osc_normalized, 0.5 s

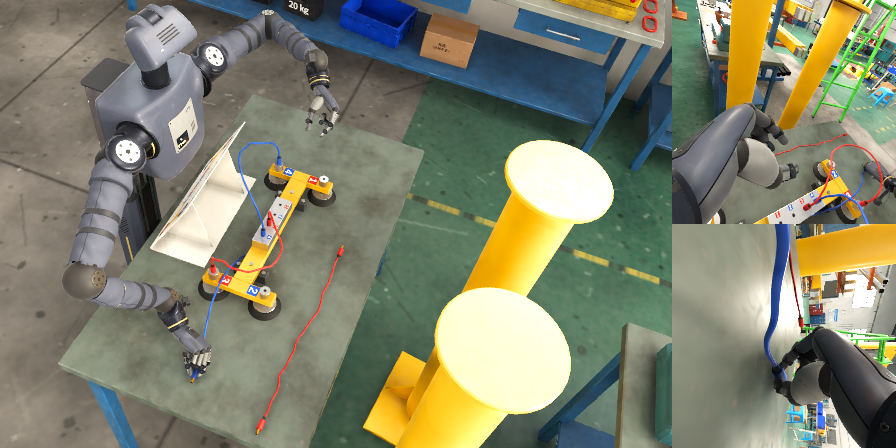R 386 -487 833, 17 -65 -74, 99 12 12, 1, tips 13 37 124, 16 62 125, 6 44 67, -10 40 59, -21 39 54. L 453 181 1231, -11 -81 -57, -99 14 0, 15, tips 14 -25 125, 15 -67 125, 6 -43 74, -10 -40 66, -21 -39 59. Base. Camera 862 -1107 2478, -14 61 -78, 93 35 11

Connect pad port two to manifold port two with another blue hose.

[-0.006, -0.126, 0.268, -0.219, -0.020, -0.112, 1.00, -0.003, -0.017, 0.007, -0.005, 0.019, 0.007, 0.001, 0.007, -0.024, -0.005, 0.011, -0.015, -0.002, 0.007, -0.013, 0.000, 0.000, 0.000, 0.000, 0.000, 0.000, 0.68, 0.000, 0.000, 0.000, 0.000, 0.000, 0.000, 0.000, 0.000, 0.000, 0.000, 0.000, 0.000, 0.000, 0.000, 0.000, 0.000, 0.000, 0.000]
